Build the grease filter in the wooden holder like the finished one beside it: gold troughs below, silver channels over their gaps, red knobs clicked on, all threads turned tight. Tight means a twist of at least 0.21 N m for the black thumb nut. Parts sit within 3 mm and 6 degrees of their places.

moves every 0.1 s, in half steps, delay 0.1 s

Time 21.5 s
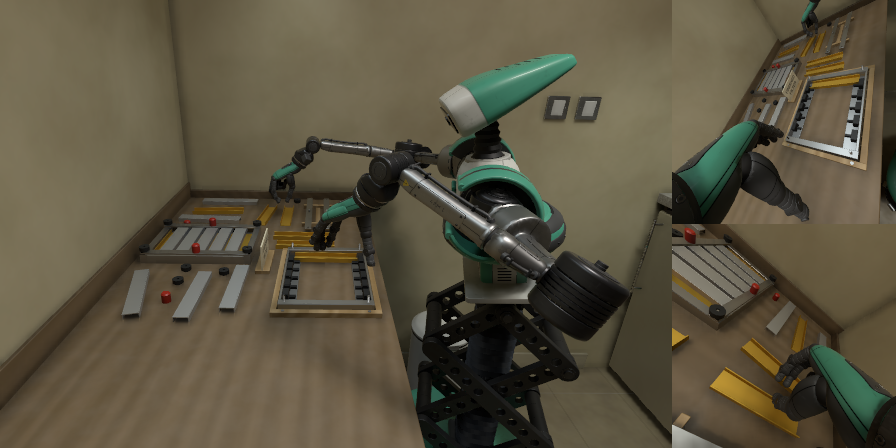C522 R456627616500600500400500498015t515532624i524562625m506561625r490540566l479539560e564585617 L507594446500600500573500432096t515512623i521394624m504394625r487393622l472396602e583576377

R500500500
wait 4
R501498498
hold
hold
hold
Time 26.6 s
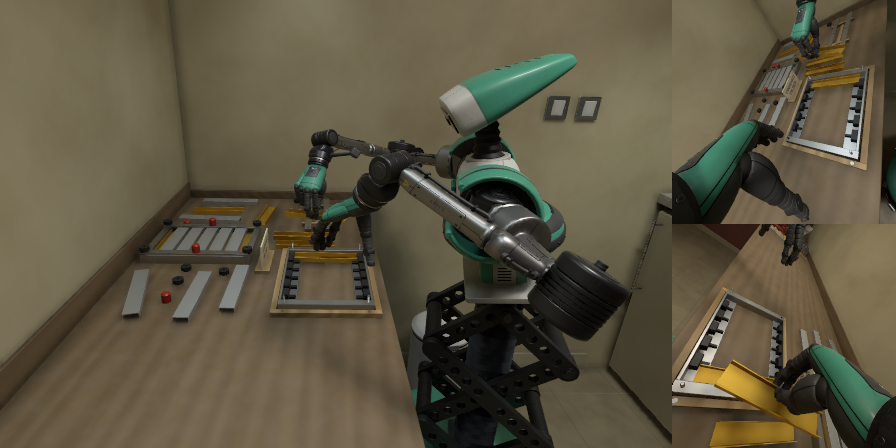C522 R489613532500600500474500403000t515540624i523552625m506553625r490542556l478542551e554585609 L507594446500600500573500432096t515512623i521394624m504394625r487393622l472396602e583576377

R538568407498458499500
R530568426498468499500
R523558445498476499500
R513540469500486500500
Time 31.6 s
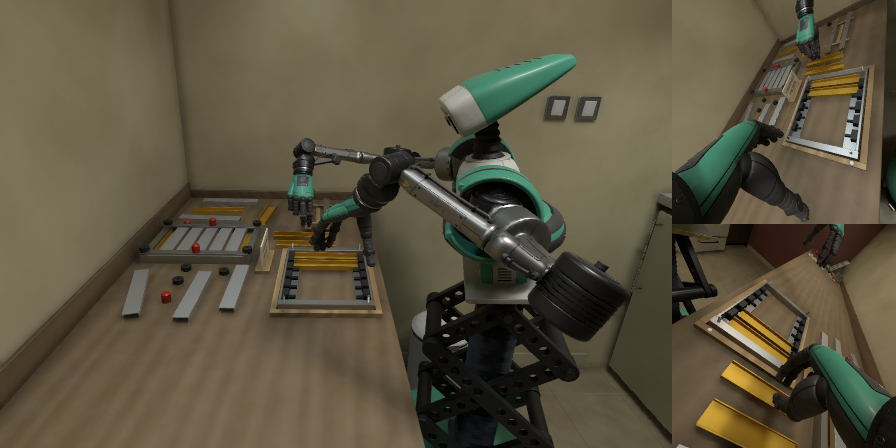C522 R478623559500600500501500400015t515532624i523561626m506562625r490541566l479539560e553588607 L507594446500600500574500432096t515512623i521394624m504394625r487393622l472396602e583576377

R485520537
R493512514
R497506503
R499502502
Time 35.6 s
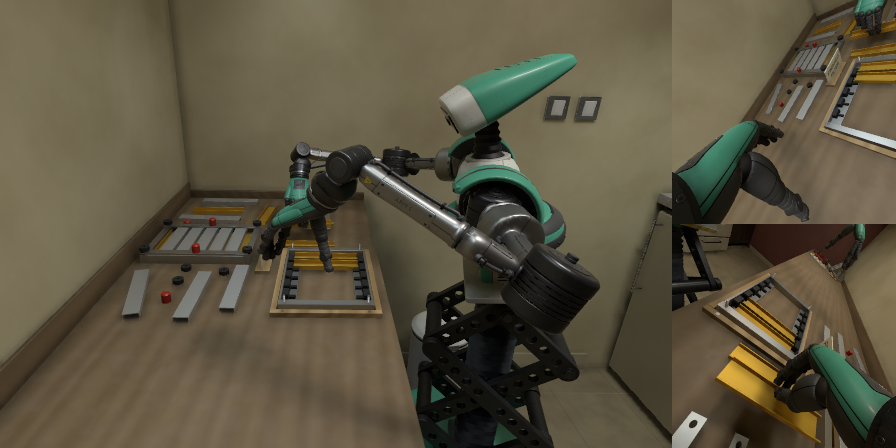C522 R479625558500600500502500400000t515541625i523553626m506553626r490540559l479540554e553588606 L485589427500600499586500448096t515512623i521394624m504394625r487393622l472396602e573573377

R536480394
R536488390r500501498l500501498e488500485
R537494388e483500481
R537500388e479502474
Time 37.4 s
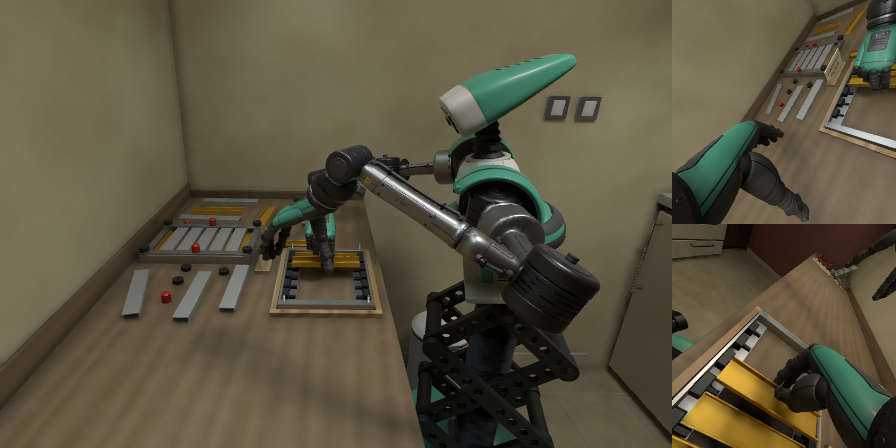C522 R496630503500600500502500400000t515541624i523553626m506553626r490542556l478542551e543593592 L485589427500600499586500448096t515512623i521394624m504394625r487393622l472396602e573573377

R503510499499498502500
R503520499
R503524499499498502500
R503528499
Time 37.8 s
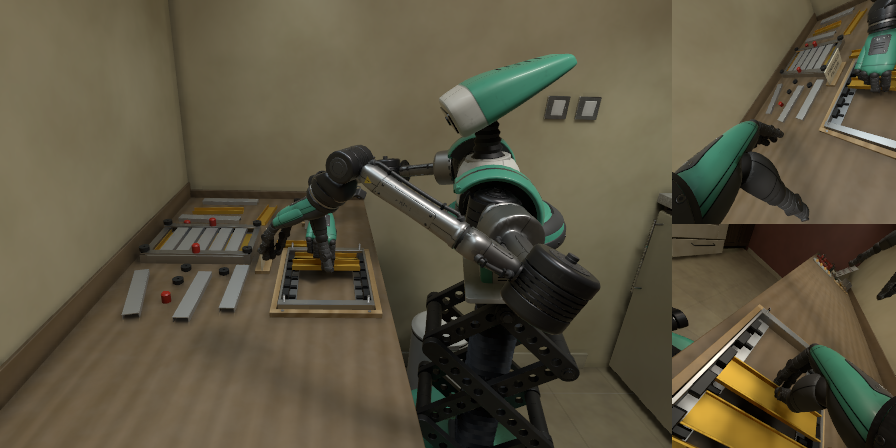C522 R497634502499600500503500400000t515541624i523553626m506553626r490542556l478542551e544594592 L485589427500600499586500448096t515512623i521394624m504394625r487393622l472396602e573573377

R501526498
R500520500
R500512500
R500506500
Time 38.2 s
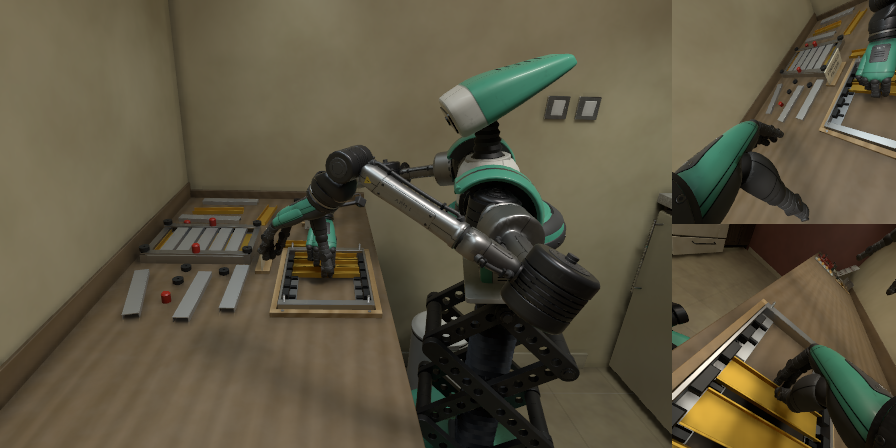C522 R497638502499600500503500400000t515541624i523553626m506553626r490542556l478542551e545597592 L485589427500600499586500448096t515512623i521394624m504394625r487393622l472396602e573573377

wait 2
R502502501t501508497i499496498m500496498
Rt500499500i500499500m500499500
Ri500501500m500501500
Rt500499500i500502500m500502500
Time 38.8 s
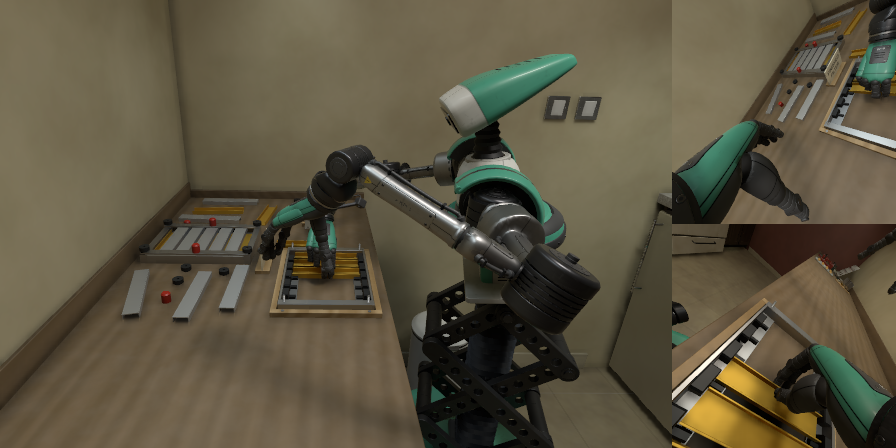C522 R497638502499600500503500400000t515539625i523553626m506553626r490542556l478542551e545597592 L485589427500600499586500448096t515512623i521394624m504394625r487393622l472396602e573573377

Rt500499500i500503500m500503500
Rt500497500i500503500m500503500
Rt500491500i500507500m500507500r500500503l500499503
Rt500490500r500499503
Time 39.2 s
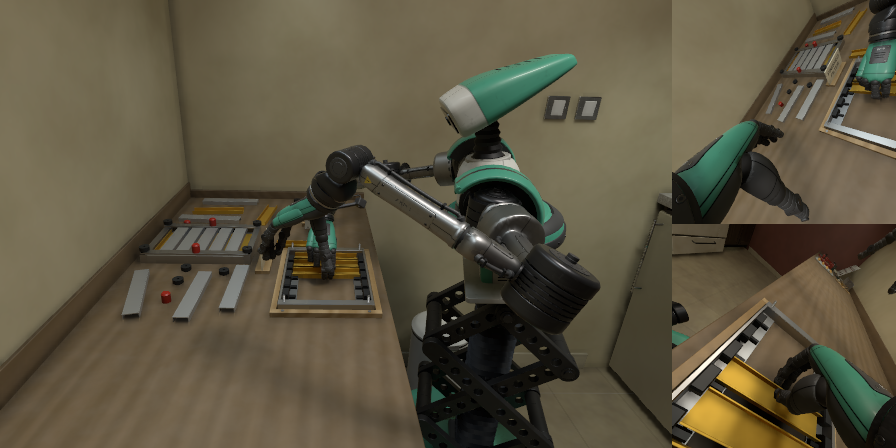C522 R497638502499600500503500400005t515537624i523557626m506557626r490542556l478542551e545597592 L485589427500600499586500448096t515512623i521394624m504394625r487393622l472396602e573573377

Rt501490500r500498507l501498506
Rt501493500r500499505
Rl500500503
R500500500r500500502l500500502
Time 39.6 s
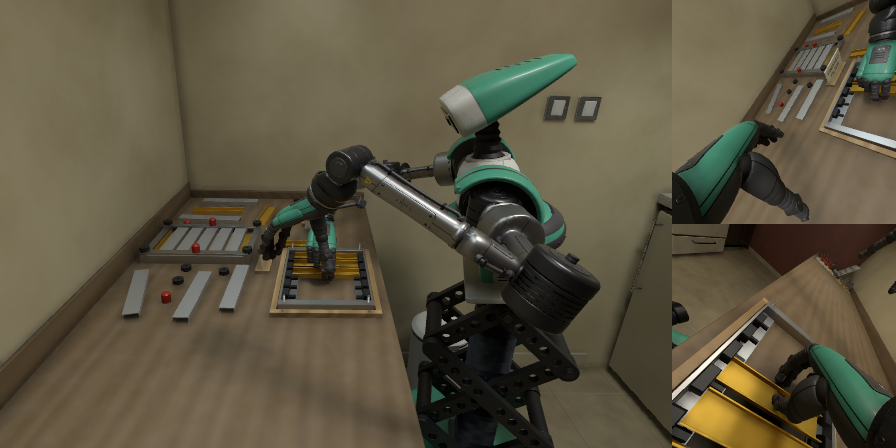C522 R497639502499600500503500400018t515529624i523562626m506562626r490540563l478540557e545597592 L485589427500600499586500448096t515512623i521394624m504394625r487393622l472396602e573573377

R500496500r500500502l500500502
R500492500t500499501r500500502l501499502
R500480500t500502501r500500502
R500464500t500504501
R496450507500504500500t500504500
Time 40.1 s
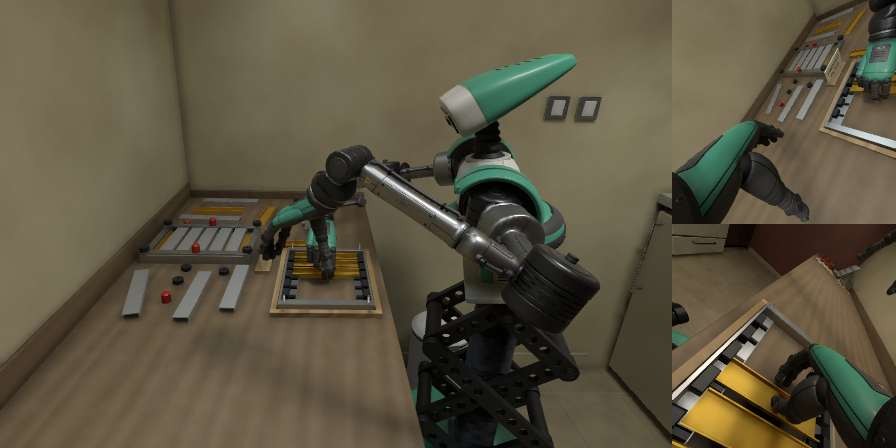C522 R497636502499600500503500400018t515529625i523562626m506562626r490540565l479539559e544595592 L485589427500600499586500448096t515512623i521394624m504394625r487393622l472396602e573573377

R488444521502508501500
R479448543500518500500e507468528
R465456566500530500500
R453468587500540500500
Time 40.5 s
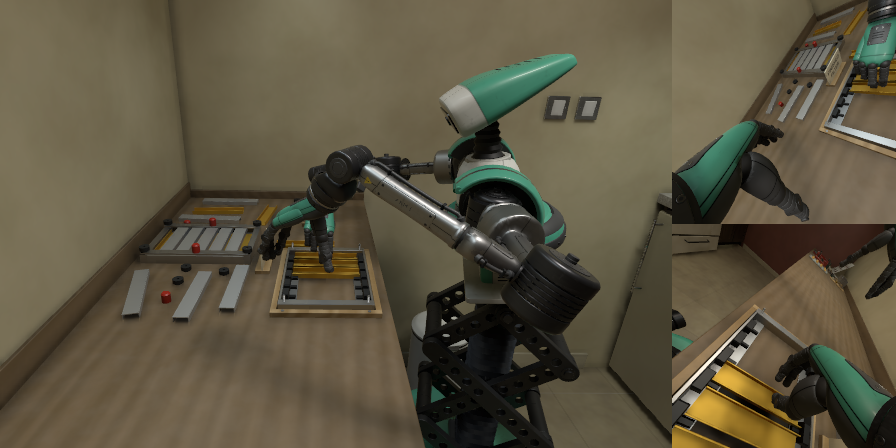C522 R494625508499600500494500400015t516532625i523562626m506562626r490540566l479539559e546590597 L485589427500600499586500448096t515512623i521394624m504394625r487393622l472396602e573574377

R444474601500544500500
R442480607501546498500
R441482609501548498500
R441488609500550500500e530482536
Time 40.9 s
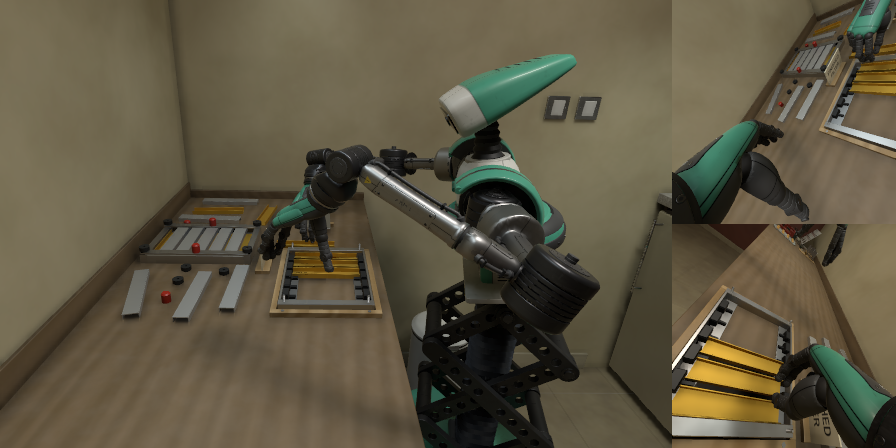C522 R481620532500600501459500409015t516532625i523562626m506562626r490540566l479539559e552587606 L485589427500600499586500448096t515512623i521394624m504394625r487393622l472396602e573574377

R439492608500548500500
R439496608500548500500
R441500609500548500500
R441500609500550500500
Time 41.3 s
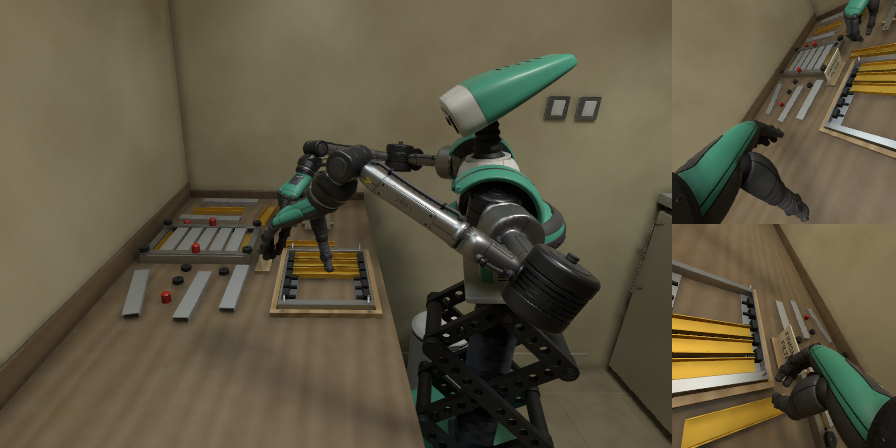C522 R470619552500600500433500426015t516532625i523562626m506562626r490540566l479539559e557585611 L485589427500600499586500448096t515512623i521394624m504394625r487393622l472396602e573573377

R439500610500550500500
R439500608502548501500e499486502
R439502608502548501500e495488496
R439506608500548500500e489490490
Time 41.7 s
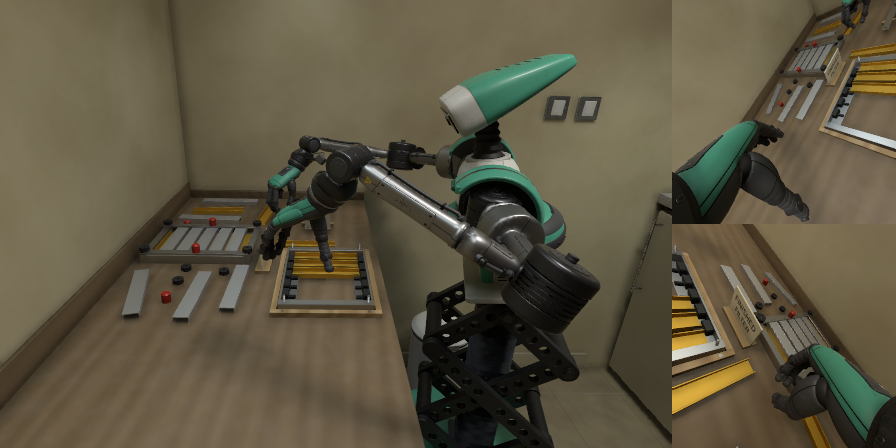C522 R458619575500600500412500453015t516532625i523562626m506562626r490540566l479539559e557583612 L485589427500600499586500448096t515512623i521394624m504394625r487393622l472396602e573574377

R440512606500548500500e482492483
R440516606502548501500e475494474
R440518606502548501500e466494463
R446518596502544501500e463490455
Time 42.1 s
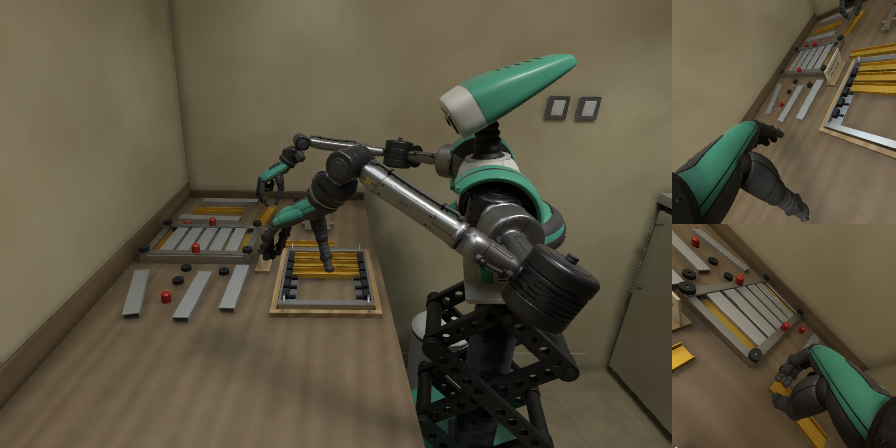C522 R446622597501600499401501486015t516532625i523562626m506562626r490540566l479539559e552581607 L485589427500600499586500448096t515512623i521394624m504394625r487393622l472396602e573573377

R454520579502536501500
R467520554501526503500
R481516530501514503500
R492510512502506501500
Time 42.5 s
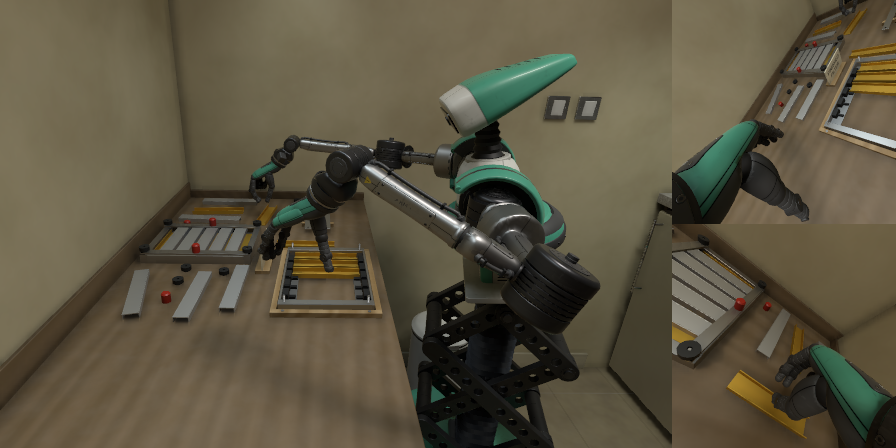C522 R438626612500600499401500510015t516532625i523562626m506562626r490540566l479539559e545580598 L485589427500600499586500448096t515512623i521394624m504394625r487393622l472396602e573573377

R497504503
hold
R500500500
hold
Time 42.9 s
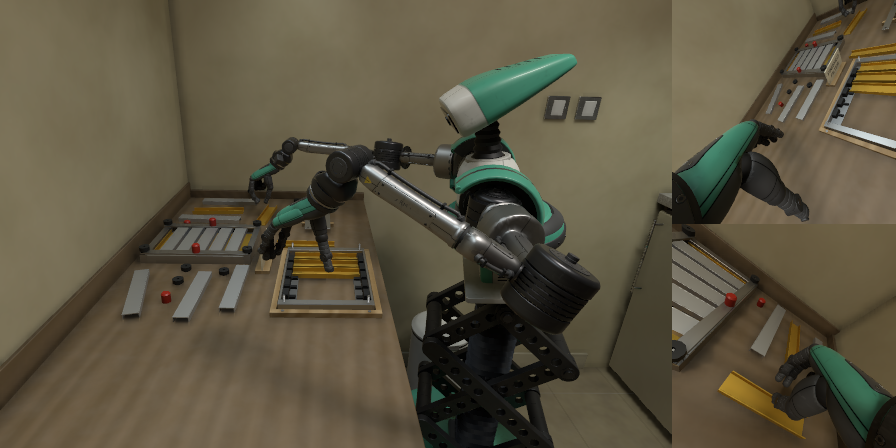C522 R437626613500600500401500511015t516532625i523562626m506562626r490540566l479539559e544580597 L485589427500600499586500448096t515512623i521394624m504394625r487393622l472396602e573573377

hold
R499508497
R499520497
R498534495
R499544496
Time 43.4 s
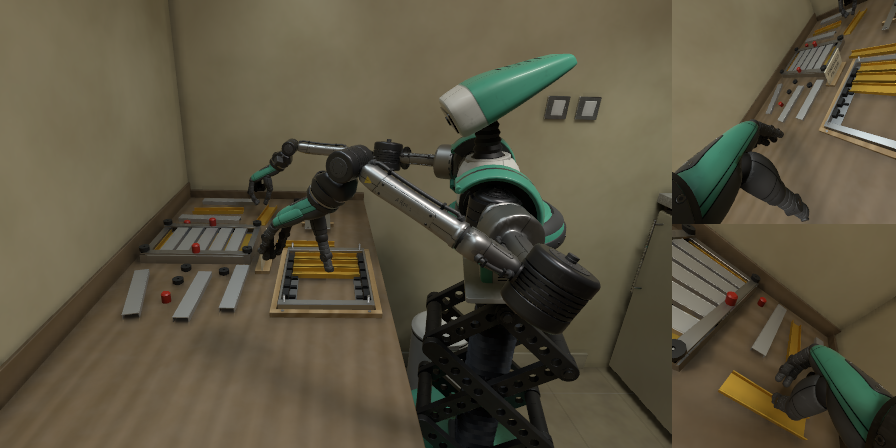C522 R437629613500600500401500511015t516532625i523562626m506562626r490540566l479539559e544582596 L485589427500600499586500448096t515512623i521394624m504394625r487393622l472396602e573573377

R498544495
R499540497
R499524497
R502512501
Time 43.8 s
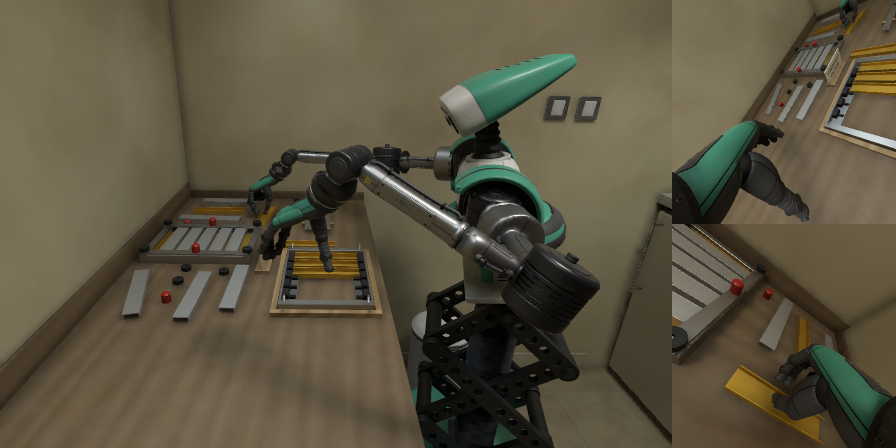C522 R437638612500600500401500511015t516532625i523562626m506562626r490540566l479539559e543585594 L485589427500600499586500448096t515512623i521394624m504394625r487393622l472396602e573573377

R500506500
hold
R500502500
R500504500
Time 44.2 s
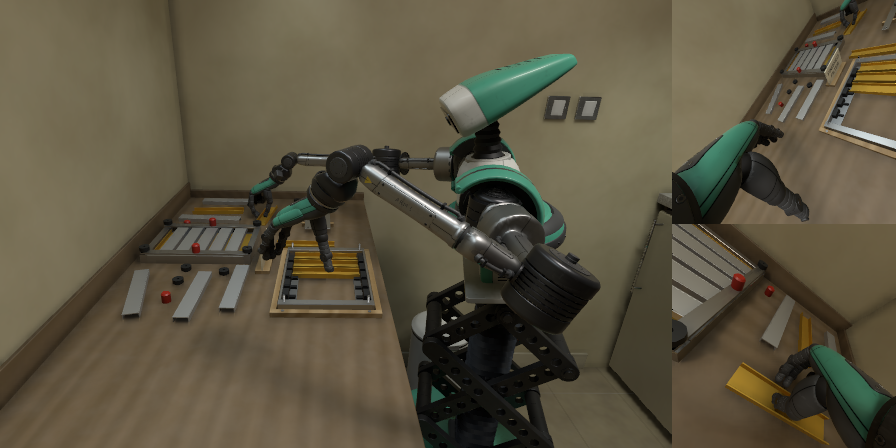C522 R437639612500600500401500511015t515532625i523562626m506562626r490540566l479539559e543586594 L485589427500600499586500448096t515512623i521394624m504394625r487393622l472396602e573573377

hold
R500504500500498500500
hold
Rt499500500
Rt500503500i500497500m500496500
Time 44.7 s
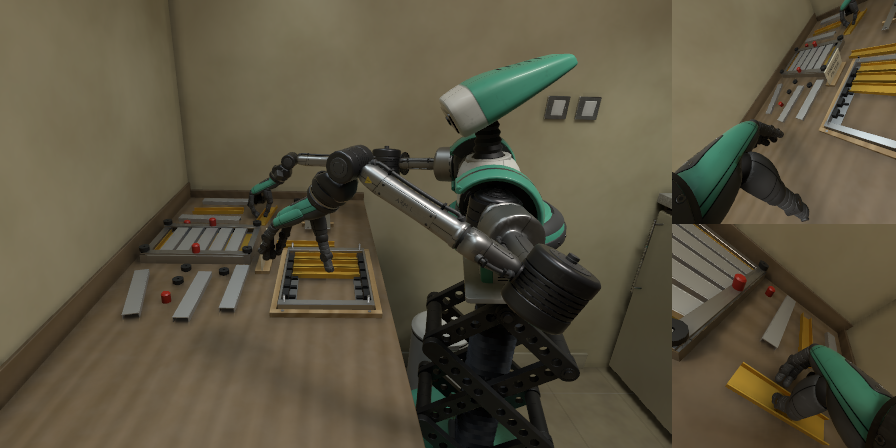C522 R437639612500600500401500510015t515532624i523562626m506562626r490540566l479539559e543586593 L485589427500600499586500448096t515512623i521394624m504394625r487393622l472396602e573573377

R500500500t500505500i500494500m500494500
hold
Rt500506500i500494500m500494500
R500498500t500505500i500494500m500494500
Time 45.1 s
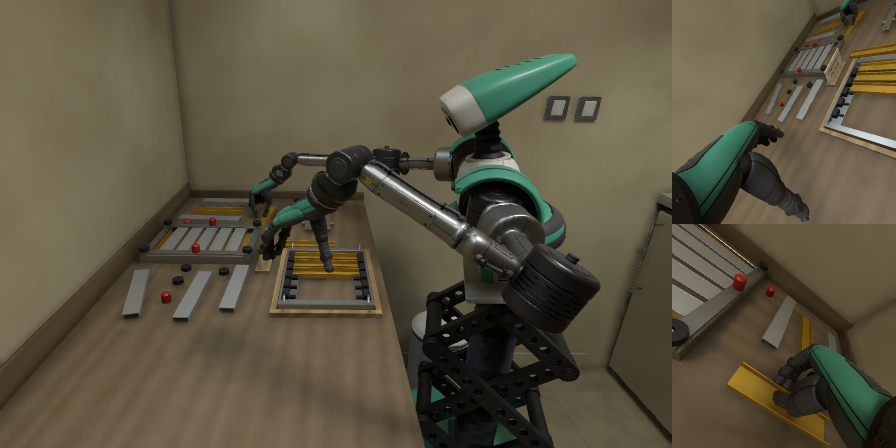C522 R437639612500600500401500510005t515536625i523556626m506556626r490540566l479539559e543586594 L485589427500600499586500448096t515512623i521394624m504394625r487393622l472396602e573573377

Rt500505500i500494500
Rt500504500i500497499m500498499
Rt500507497i499497498m500497497
Rt501512495i499495497m500495496r500500497l500500498
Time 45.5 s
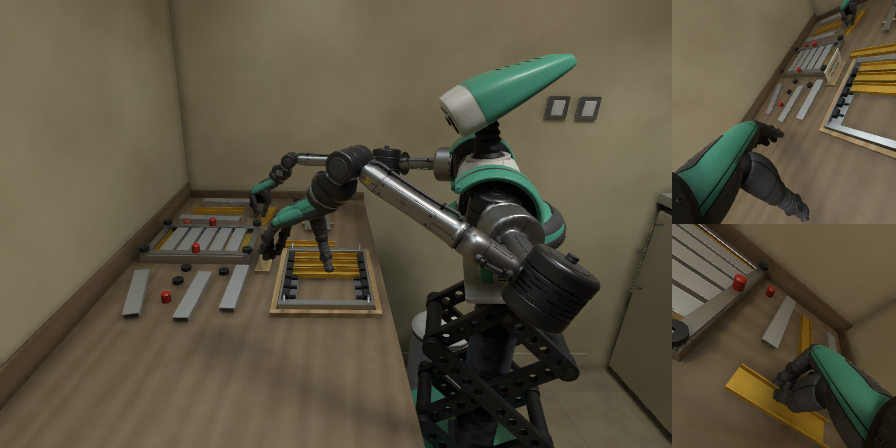C522 R437639612500600500401500510000t515538625i523551626m506552626r490540566l479539559e543586594 L485589427500600499586500448096t515512623i521394624m504394625r487393622l472396602e573573377

R500494500t502516493i499495497m499493496l501500497
R500486500i499497498m499494498r500500497
R500470500t502518494i499496498m499493498r500500497l501501497
R503456499t502517494r500500497
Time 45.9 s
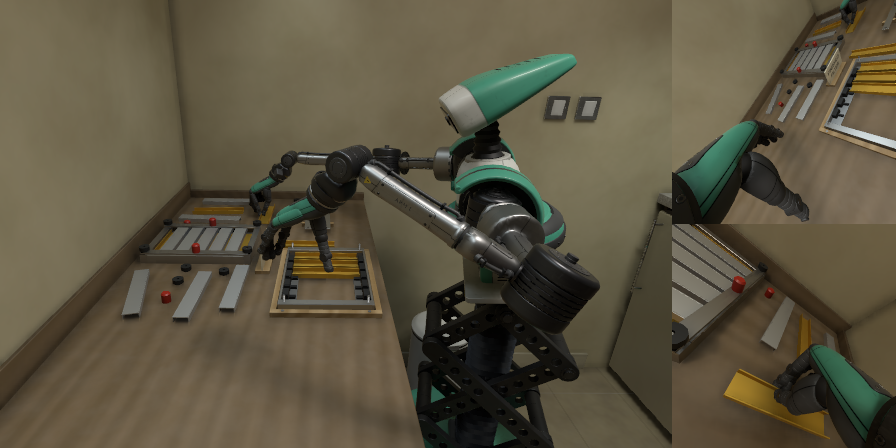C522 R437636612500600500401500510000t514538624i523550625m506552625r490540562l479539556e543585594 L485589427500600499586500448096t515512623i521394624m504394625r487393622l472396602e573573377

R509446486500496500500l500500498
R519444470500488500500t503517494r500501497l500500498
R530452445500476500500e537486551
R544464422500468500500i499497498r500501497l500501498e541492554
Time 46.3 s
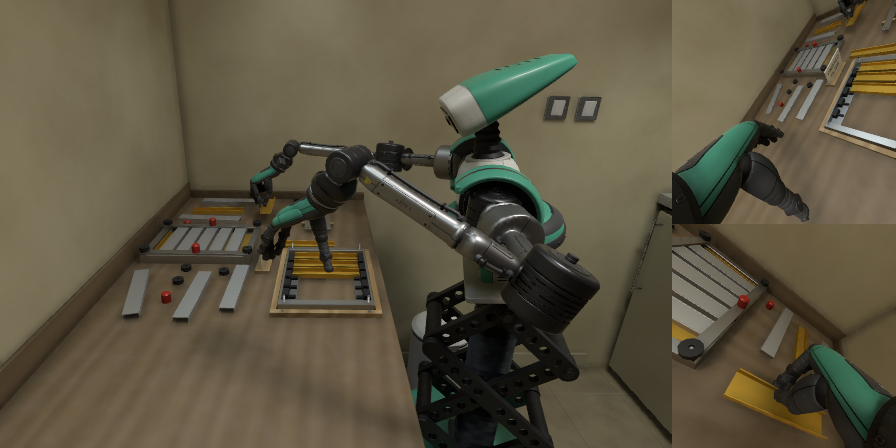C522 R440626606500600500400500502000t514538625i523549625m506551626r490541559l479540554e548582602 L485589427500600499586500448096t515512623i521394624m504394625r487393622l472396602e573573377

R555476403500462500500
R558480393500458500500
R559484389498454499500r500501499l500501499
R559488389499454497500
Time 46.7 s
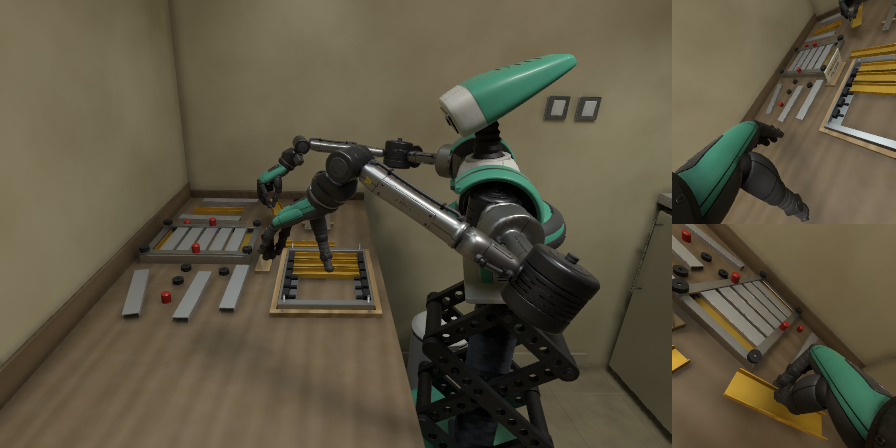C522 R451621585499600500404499473000t514538625i523549625m506551626r490541557l478541552e556583611 L485589427500600499586500448096t515512623i521394624m504394625r487393622l472396602e573573377

R559492389499454497500
R559492389498454499500r499501499l500501499
R560496387498454499500e502504501
R562498388498454499500e495502496
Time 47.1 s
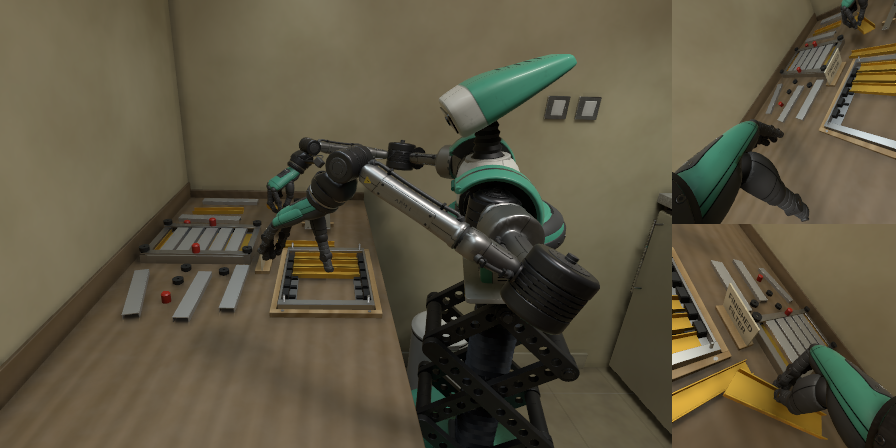C522 R463620562500600500417500444000t514538625i523549625m506551626r490542556l478542551e557584612 L485589427500600499586500448096t515512623i521394624m504394625r487393622l472396602e573573377

R560498387500454500500
R560500387500454500500
R558500387498456499500
R559502389499456497500
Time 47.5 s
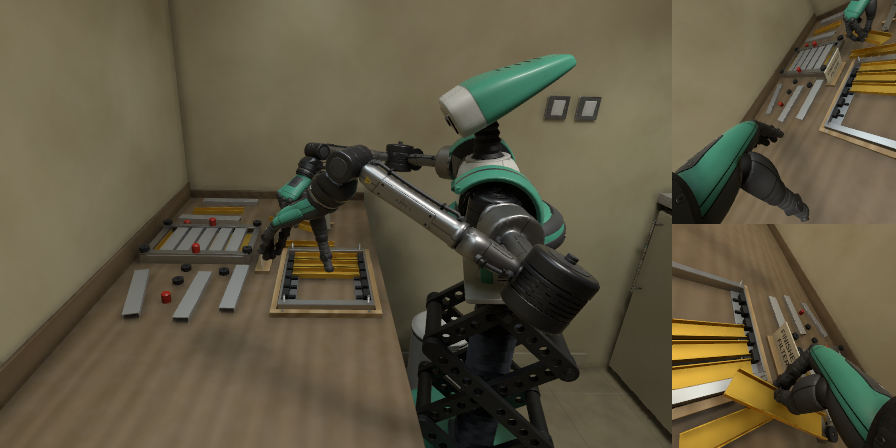C522 R475620539499600500439500421000t514538625i523549625m506551626r489543556l478542551e555586609 L485589427500600499586500448096t515512623i521394624m504394625r487393622l472396602e573574377

R559504391501456498500
R559508391500454500500e469506462
R559512391498456499500e468506457
R559514391498456499500
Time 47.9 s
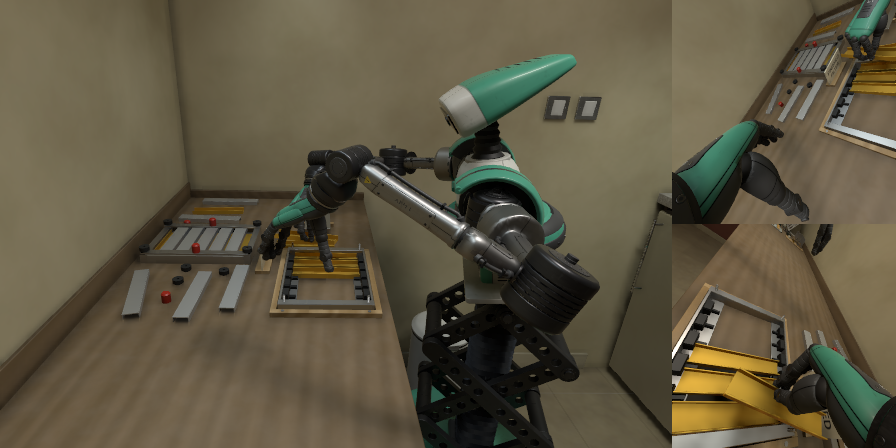C522 R487622516500600500467500406000t514538625i523549625m506551626r489543556l478542551e548587601 L485589427500600499586500448096t515512623i521394624m504394625r487393622l472396602e573573377

R558518393500458500500
R554518400500460500500
R543520418498466499500
R534522440498476499500
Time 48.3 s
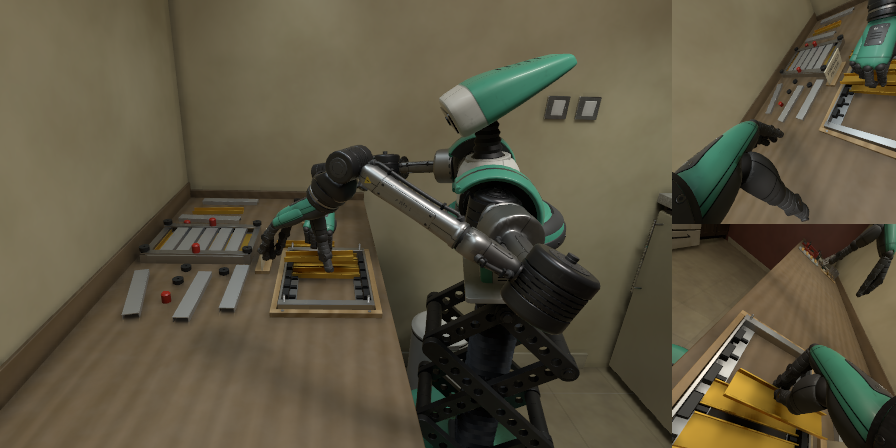C522 R498626496500600500495500400000t514538625i523549625m506551626r489543556l478542551e541591589 L485589427500600499586500448096t515512623i521394624m504394625r487393622l472396602e573573377

R520520467500486500500
R509514486
hold
R500502500
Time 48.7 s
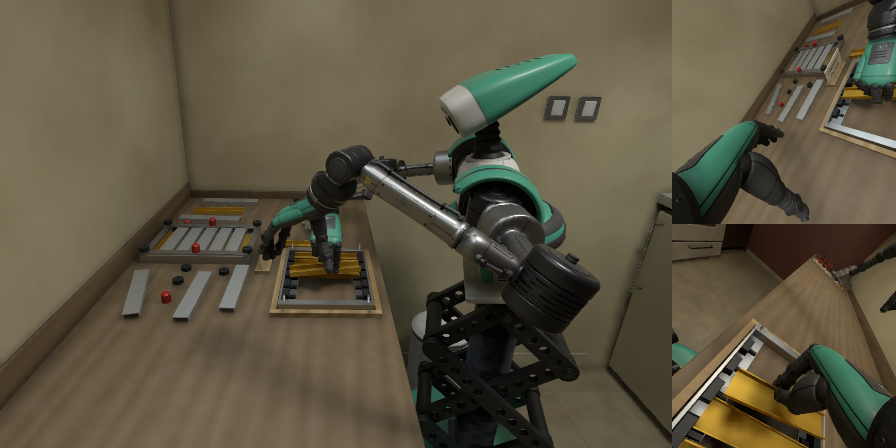C522 R500629491500600500501500400000t514538625i523549625m506551626r489543556l478542551e540592586 L485589427500600499586500448096t515512623i521394624m504394625r487393622l472396602e573573377

R500500500
hold
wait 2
R501504498499504504500
R503508497498508506500
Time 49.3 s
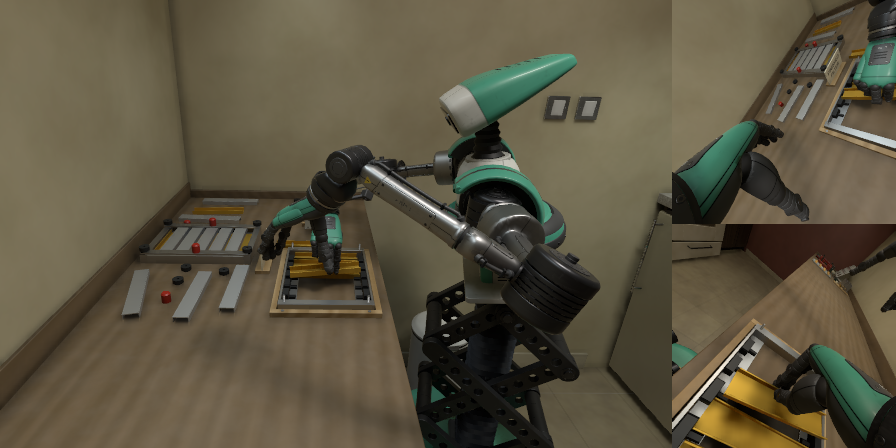C522 R500630491499600500500500400000t514538625i523549625m506551626r489543556l478542551e540593586 L485589427500600499586500448096t515512623i521394624m504394625r487393622l472396602e573573377

R504514495500510506500
R504518495500510506500t504518494i500498499e503498510
R503522497501508504500
R503522499499506504500
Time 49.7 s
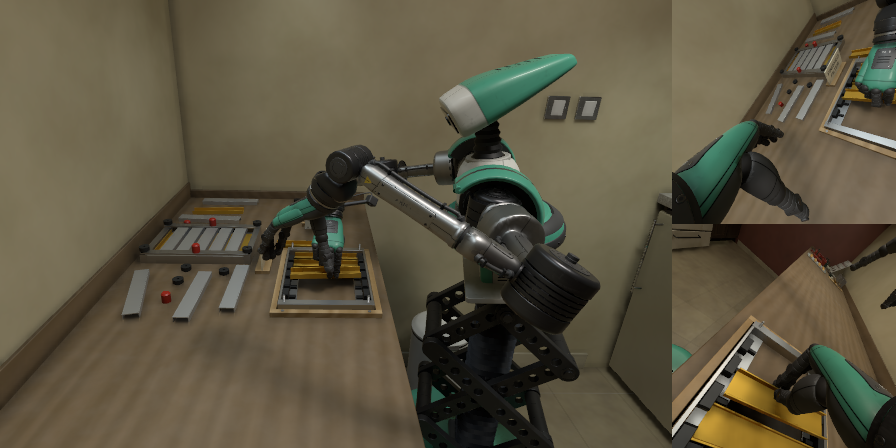C522 R501633490496600500494500400000t515538625i523550625m506551626r489543556l478542551e541593588 L485589427500600499586500448096t515512623i521394624m504394625r487393622l472396602e573574377

R500522500
R500520500
R500514500
R501508498
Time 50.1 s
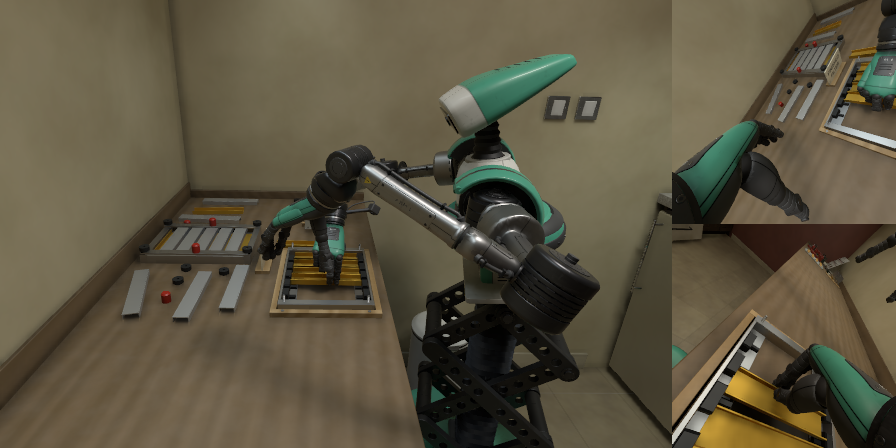C522 R501637490494600499492499400000t515539625i524550625m506552626r489543556l478542551e542595588 L485589427500600499586500448096t515512623i521394624m504394625r487393622l472396602e573574377

R500504500
R502502501
hold
hold
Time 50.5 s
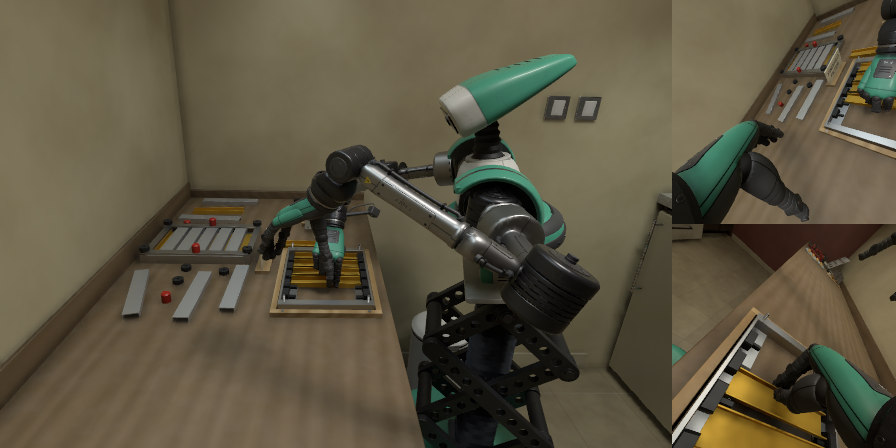C522 R501638490494600499492499400000t515539625i524550625m506552626r489543556l478542551e542596588 L485589427500600499586500448096t515512623i521394624m504394625r487393622l472396602e573574377

R500500500
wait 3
Rt502509497i500499499m500497498
Rt500501500i500501500m500499500
Rt500499500m500501500
Rt500499500i500502501m500502500
Rt500499500i500504501m500503500
